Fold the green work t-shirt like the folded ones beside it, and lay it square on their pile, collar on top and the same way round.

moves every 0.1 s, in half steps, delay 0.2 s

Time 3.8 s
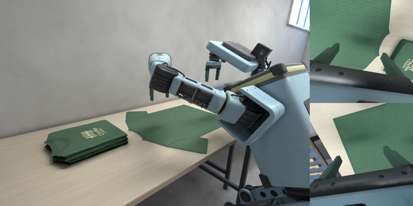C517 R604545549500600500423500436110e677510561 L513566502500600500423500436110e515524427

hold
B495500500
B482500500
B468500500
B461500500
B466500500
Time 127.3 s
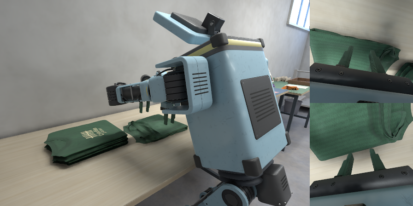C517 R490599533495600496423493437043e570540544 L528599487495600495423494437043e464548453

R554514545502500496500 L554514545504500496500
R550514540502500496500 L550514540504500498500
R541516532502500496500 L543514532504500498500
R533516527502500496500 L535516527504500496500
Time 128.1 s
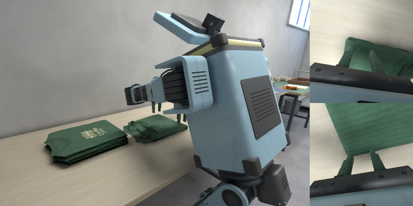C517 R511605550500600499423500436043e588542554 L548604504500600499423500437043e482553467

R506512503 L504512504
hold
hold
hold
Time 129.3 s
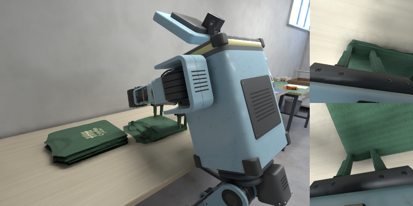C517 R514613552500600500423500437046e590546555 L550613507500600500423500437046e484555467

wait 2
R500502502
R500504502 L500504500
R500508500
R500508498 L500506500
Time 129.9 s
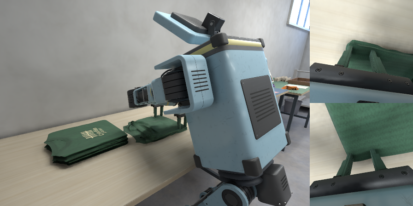C517 R514614552500600500423500437046e590546555 L550614507500600500423500437046e484556467

R500508500
R500508500 L500504500
R500510500 L500504502
R500508500
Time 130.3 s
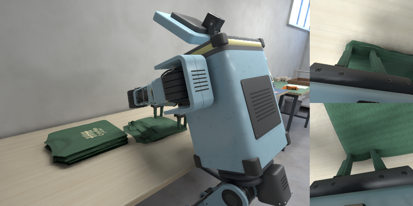C517 R514615552500600500423500437046e590547554 L550615507500600500423500437046e485557467

R500506500 L500504500
R500506500
L500504500
R500508500 L498506500
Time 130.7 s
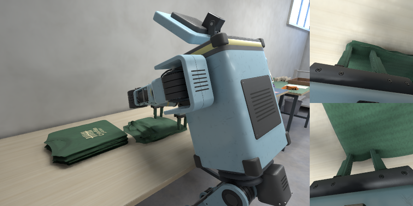C517 R514616552500600500423499437046e590547554 L550615507500600500423500437046e485557467

hold
hold
hold
hold
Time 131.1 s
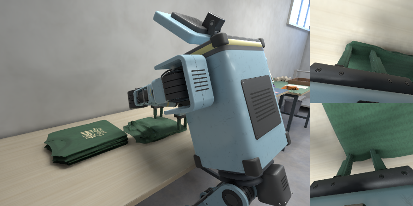C517 R514616552500600500423500437046e590547554 L550616507500600500423500437046e485557467

R500506498 L498504500
R498508498 L496506498
R496508496500500498493 L496506498500500500493
R495506494 L494504497
R496508496500500500495 L494506497500500500495
R496508496 L494506497
R498506496500500500493 L496506496500500502494
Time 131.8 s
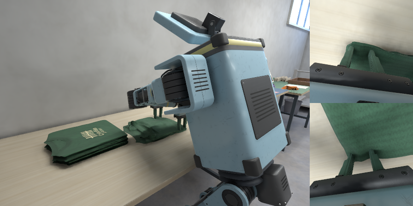C517 R513616551500600500423500437039e589547554 L549616506500600500423501437039e484557466

R496508496 L494506497
R496508496500500498495 L494506497498500500494
R496508496 L494506497
R496508496500500500494 L494506497500500500494
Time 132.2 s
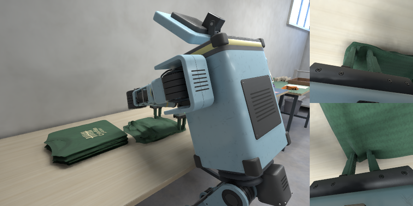C517 R512616551500600500423500437028e588547553 L548616506500600501423500437029e483557466

R495508494 L493506495
R498508496500500500493 L493506495500500500494
R495508494 L493506495
R496508496498500498494 L494508497498500500495
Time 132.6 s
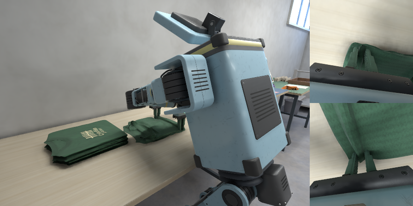C517 R511616550500600501423500437019e587548553 L547616505500600500422500437018e482557465

R496508496 L494506497
R498508496500500500495 L494506497498500500495
R498508496500500500495 L494508497500500500495
hold
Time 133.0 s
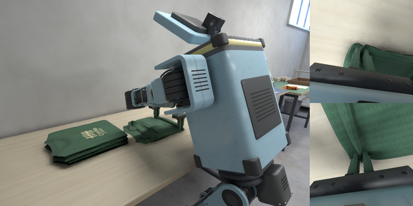C517 R510616549500600500423500437011e586548552 L547616504500600500422500437010e481557464

L498506498
hold
hold
L498508498
hold
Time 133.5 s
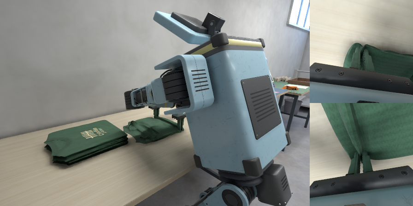C517 R510616549500600501423501437008e586548552 L546616504500600501422501437008e481557464

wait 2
R496504496 L496502496498498502500
R491498493498500500500 L493498495496498502500
R489494491 L491494493
R489490491 L489490491
R487484491 L489486491
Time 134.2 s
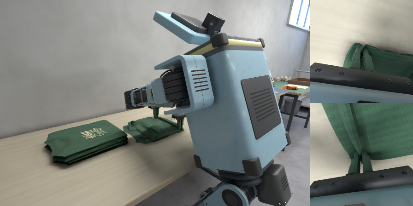C517 R509616549500600500423500437008e585547552 L546616504499600500423499436008e481557464

R487482491 L489482491
R487480489 L487478489
R487478489 L485476489
R485474487 L485476487
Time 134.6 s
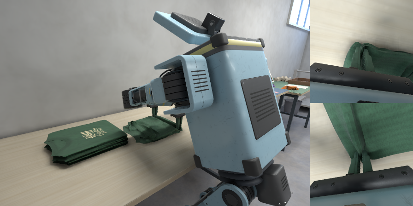C517 R507612546500600500423500437008e583546551 L543612502499600499423499436008e478556463

R483472487 L485474487
R483470487 L485470487
R483466485 L485466485
R483464485 L483466485
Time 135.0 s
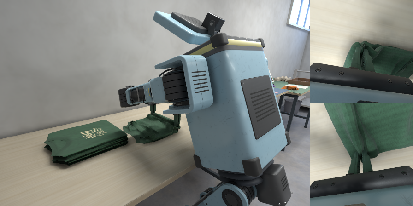C517 R503606544500600500423500437008e580543550 L540606499499600499423499436008e475553461

R483462485 L481462486
R480462484 L480460484
R480460484 L483460485
R481456486 L480456484e479470490
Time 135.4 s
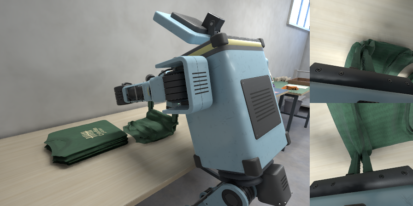C517 R499598540500600500423500437008e577539549 L536598496499600499423499436008e470550459

R478452484 L478454484
R478450482 L478452484
R476448482 L478450482e477456488
R476448484 L478446484e475438486
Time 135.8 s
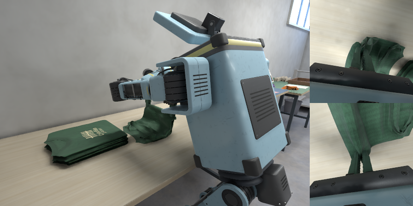C517 R495588537500600500423500437008e572535546 L531588492499600500423499436008e466544456

R478446484 L478444484e478446484
R481444486 L479444486e484460483
R481446488 L481446488e487464485
R483442491 L483444491e487446485
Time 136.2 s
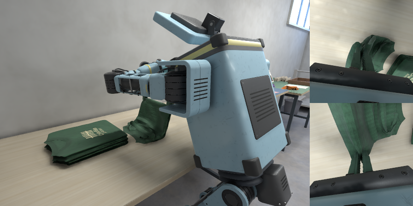C517 R490576533500600500423500437008e567528542 L527576489499600500423499436008e461533453

R487444493 L487444493e491440487
R491444495 L491444495e495450488
R494444499500502502500 L492446497498502500500e495464490
R494448501500504502500 L490448499e497456488
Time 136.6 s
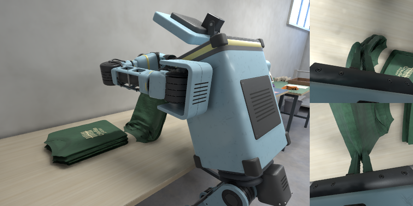C517 R487564531500600500423500437008e563521538 L523564487500600500423499436008e458522450

R494448503500504500500 L488448499500504500500e499448484
R494444505500504500500 L488446499500506500500e499454484
R496450504500506500500 L488450497500506500500e499462484
R499454506500506500500 L488454499500506500500e501460484
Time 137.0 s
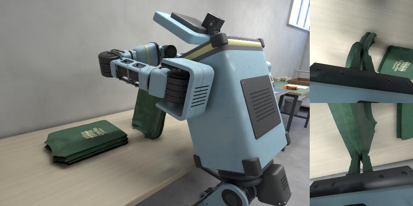C517 R485552532500600500421499439008e561515535 L521552486499600499421499438008e458512447

R499454506500506500500 L488454499500506500500e500456482
R499458506500506500500 L490458499500506500500
R499458506500506500500 L490460501500506500500e503470486
R501466506500506498500 L490466501500506500500e505468486
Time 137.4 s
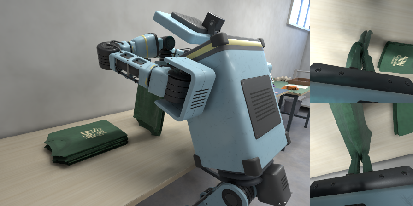C517 R485542533500600500418499442008e560508532 L518541486500600499419499442008e458503443

R501466506500506500500 L490464501e504464482
R501464506502506502500 L492466501500504500500e507466485
R502478504500504500500 L494476501498506500500e501488494
R501478506500504500500 L494478501e502494498
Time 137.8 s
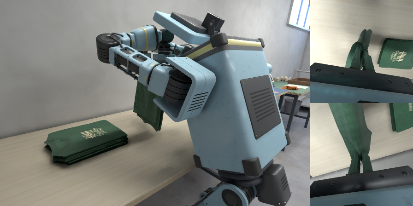C517 R485534534500600500416499446008e558503527 L516533486500600500417499445008e459496440

R499480506 L496480500500504500500e504490498
R500490502 Le502494498
L500496500
hold
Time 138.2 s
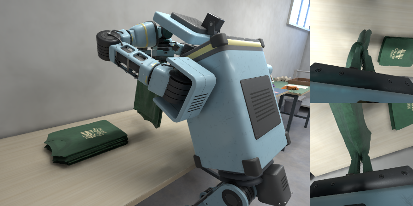C517 R485529535500600500415499448008e557501524 L515529486500600499415499448008e459494439

hold
hold
hold
hold
hold
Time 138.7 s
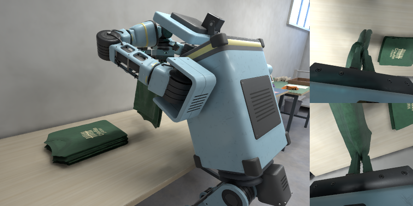C517 R485529535500600500415500448008e557500524 L515529486500600499415499448008e459493439

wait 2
R500498500
R500498500500502500500
R504496504500506500500 L496498500502504500500
R511496507500510498500 L492496499504510500500
R513494511500514498500 L488496497502514498500
R513494511500514500500 L488496497500516498500e495498488
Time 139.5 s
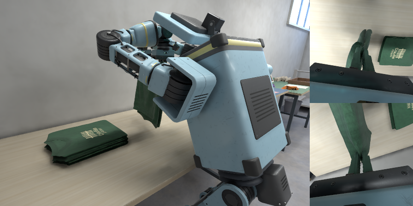C517 R485529535500600500414500449008e557500525 L515529486499600499415499448008e459493438

R515494513500516500500 L488496499500516500500e499488486
R517494513500516500500e520490520 L488494499500516502500e499488486
R517494513500518500500e522488520 L486494499500518500500e499496490
R519494512500518500500e522488520 L484494499500518500500
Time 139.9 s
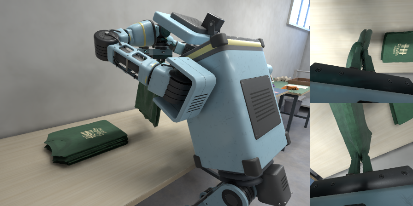C517 R488528538500600500409500459008e560500528 L512528485500600500409500458008e458493436

R519496512500518500500e524488520 L482494500500520500500e495498488
R521492512500520500500e524486520 L482492502500520500500e498488482
R523494510500522500500e524488520 L482494502500522500500e497494486
R523492510500522500500e528484518 L482492502500522500500e495502490
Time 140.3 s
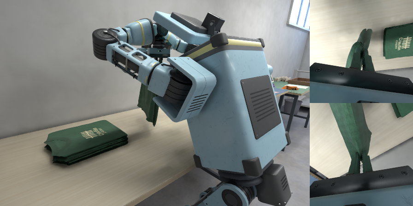C517 R492527540500600500405500470008e565497532 L509527485500600500405500469007e457492433

R523494510500524500500e528486518 L480494502500522500500e497498488
R525496508500524500500 L478496502500524500500e499490484
R527492506500524500500 L476494504500526500500e497494486
R527492506498526500500e524502522 L476494506500526502500e495502492
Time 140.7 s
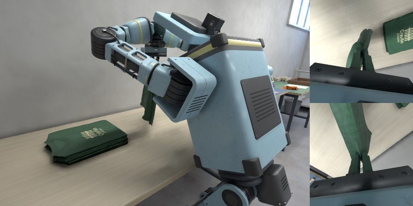C517 R497526543500600500401501488008e571494536 L505526486500600500401500487007e456491430

R527496506498528500500 L474496506500526502500e497500492
R528496503500528500500 L473494508500528500500e499494488
R528496499500528500500 L473494508500528500500e497498490
R528494497500528500500 L473496508500530500500e495504494
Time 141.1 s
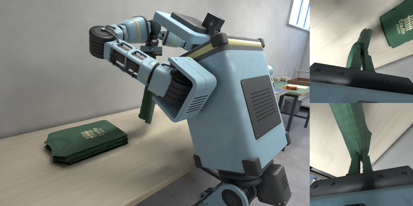C517 R503524544500600500400500507008e576494541 L499524487500600500400500506007e455491428

R528496497500530500500 L471498511500530500500
R530498495500530500500 L469498513500532502500e498504498
R529496491500532500500 L471496515500532502500e502494496
R529496489500532500500 L473496514500532500500e502494498
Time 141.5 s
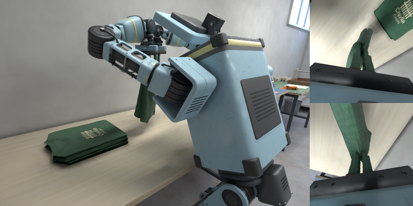C517 R509523544500600500404500529008e583493545 L493524489500600500404500528007e455491427

R529496487500532500500 L473496516500532500500
R529498485498534498500 L472498521500534500500e501504506
R527498484498534500500 L472498523500534500500e506492503
R526498482500534500500 L474496522502534502500e507492505
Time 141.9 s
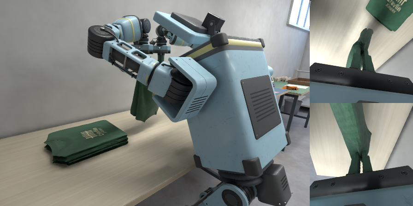C517 R516523542500600500414500551007e589492548 L487523492500600500413500550007e455491427

R526496480500534500500 L476496524502534502500e503504516
R522496478500534500500 L476498526500534500500e504508522
R520500476500534500500 L476500528500534500500e508500519
R518500474500534500500 L478500528500534502500e511490511
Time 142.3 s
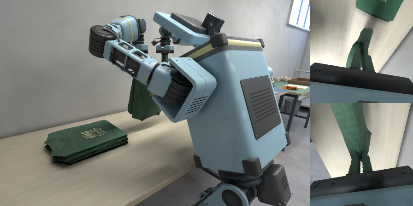C517 R521522538500600500427500569007e595490550 L482522496500600501427500568007e456491429

R513496471498534498500 L478498526500534502500e512492517
R509496467496534498500 L476498524498536500500e510500519
R501500462496534498500 L470500523498536498500e506508520
R494500458494534499500 L470498519496534498500e510500517
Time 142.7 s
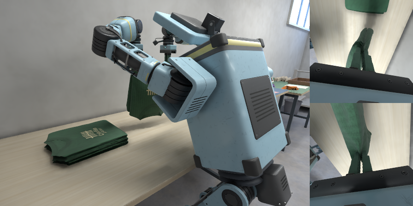C517 R526522532501600500450501586007e598488550 L476522503500600500449500586007e458490432

R488498453492532497500 L469498515496534500500e513490515
R485498449490532497500 L469498513494534501500e514494517
R479498448488534499500 L467498513492532501500e518490520
R475498446486532501500 L465500511492532501500e518488520
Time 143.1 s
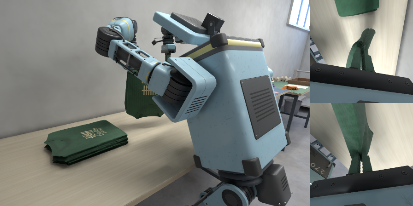C517 R525522524501600496470504595007e596486548 L470522507501600497469503595007e460490437

R471500446486530501500 L467500509492532501500e516496519
R469500447486530501500 L466500507492530501500e518494520
R467500449486530501500 L468498505490530503500e522490520
R465498451486528503500 L472496503492528505500e518490516
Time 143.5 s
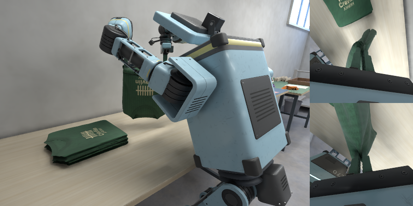C517 R520522511500599485497515599007e591484545 L462522510500600491496509599007e464488441

R465500451486526503500 L474500502492528503500
R464500455486524505500 L472500503490526503500
R462500455486524505500 L472500503490524505500e520494518
R462500455484524505500 L474498500492522505500e515492515
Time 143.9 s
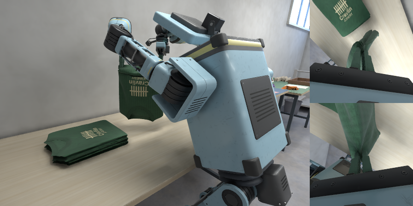C517 R512522500494597476517525595007e586484541 L456522510496599485517516597007e467487445

R460500455485522507500 L474496496492522505500e511496513
R458500456487520509500 L471502495490522505500
R456500456487520509500 L473500494491522507500
R456498458485520509500 L473500494491520507500
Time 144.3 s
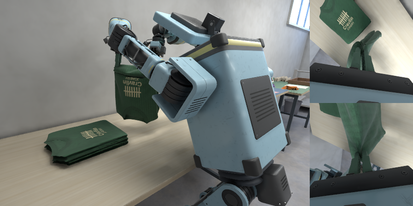C517 R505522491487594468531535589007e582484539 L451521510491598480531522593007e471487449

R456500460485518509500 L473500492491518507500
R454500460485516509500 L471500491491518507500
R454500460487516509500 L471498489491518507500
R454498462487516511500e484496483 L473500488491516507500
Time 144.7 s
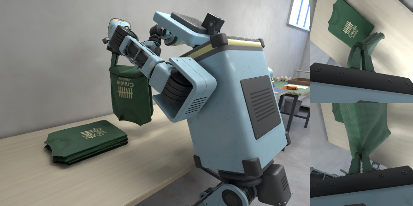C517 R494522481474588460541547578007e577485536 L444522509482595474545531584007e471488450

R457500464487516511500 L475500488491516507500
R457498464487514511500 L473498486491514509500
R457500466487512511500 L473500486493514509500
R457500468489512513500 L475500486493514507500
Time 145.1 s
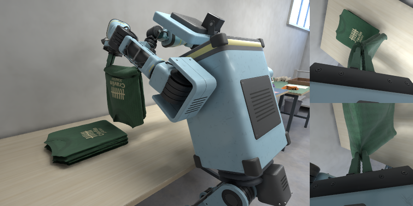C517 R484522472463582456546558567007e573485533 L438522506474592470553539575007e471488450

R459500470489512513500 L475500486493512507500
R461498469489512511500 L477498486493510507500
R463498471489510511500 L477500488493510507500
R465500473491508511500 L477500488493510507500
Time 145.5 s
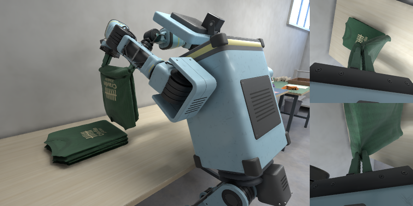C517 R475522465452574453547567558007e568487529 L432522503466588468557546568007e469487448

R466500475491508511500 L479500488495510509500e495490486
R468500477491508511500 L481498488495508509500
R470500479493508509500 L481498486495506507500
R472498480493506509500 L483500489496506504500
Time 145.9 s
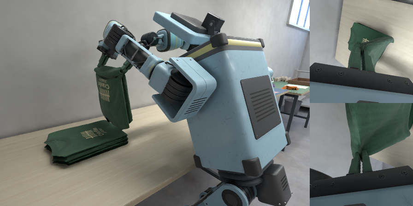C517 R467522459444566451545574549007e565487525 L427522500459585466559553561007e468487445

R483498487 L487500493498506502500
R493500495498502502500 L496500496498502502500
hold
hold
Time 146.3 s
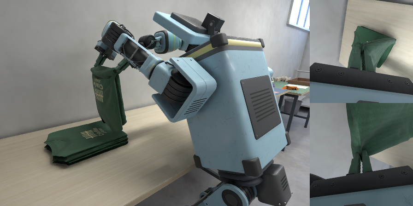C517 R462522455438561451543579544007e562488522 L424522498455583466560556557007e466486443

hold
hold
hold
hold
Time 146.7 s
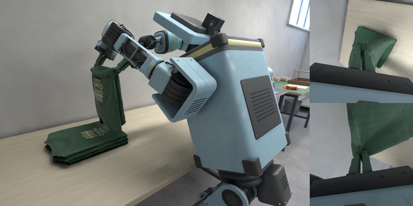C517 R461522455438561451543579544007e562488522 L424522498454582466559557557007e466486443

hold
hold
hold
hold
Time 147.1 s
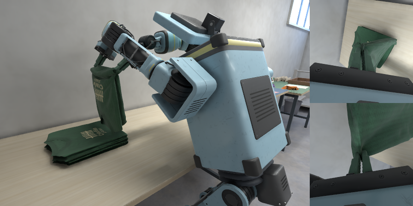C517 R461522455438561451543579544007e562488522 L424522498454582466559557557007e466486443

hold
hold
hold
hold
